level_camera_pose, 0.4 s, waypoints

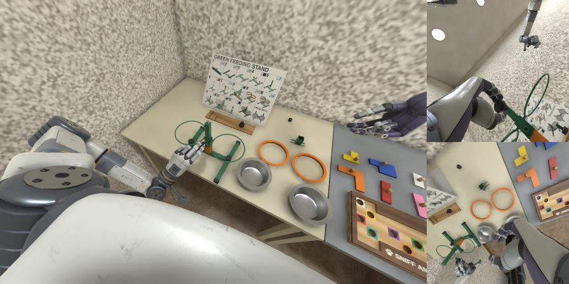R 414 308 299, -94 34 7, 34 94 -3, 32, tips 15 23 124, 24 70 126, 7 70 125, -10 40 66, -21 39 60. L -58 486 325, 54 6 84, -39 90 19, 25, tips 14 -26 124, 23 -65 125, 6 -66 125, -10 -43 56, -22 -42 51. Base. Head 24 54. Camera 1494, 0 81 59, 100 0 0
R604577325406534507534594497032t500500500i500500500m500500500r500500500l500500500 L485621331554506584461590519025t500500500i500500500m500500500r500500500l500500500 B500500500 E500500

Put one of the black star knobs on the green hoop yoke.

Ri500501500 L485634333551511585462592511010t501484496i499507498m500508497r500501500
